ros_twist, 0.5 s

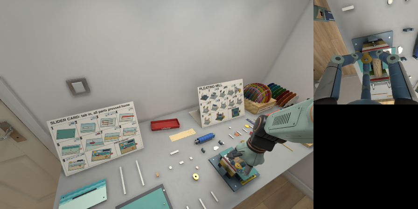R 285 -193 124, 0 0 -100, 91 -41 0, 22, tips 0 -18 145, 19 8 146, -15 10 145. Base. Camera 61 201 669, 80 -8 -60, -10 -100 0

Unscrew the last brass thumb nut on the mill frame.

twist: {linear: {x: 0.000, y: 0.000, z: 0.000}, angular: {x: -0.02, y: -0.01, z: 1.93}}
gripper: {position: 0.007}
thumb: {thumb_x: 0.000, thumb_y: -0.001, thumb_z: 0.002}
index: {index_x: 0.001, index_y: 0.002, index_z: 0.002}
middle: {middle_x: -0.002, middle_y: 0.000, middle_z: 0.000}
cmd_vel: {linear: {x: 0.000, y: 0.000}, angular: {z: 0.000}}
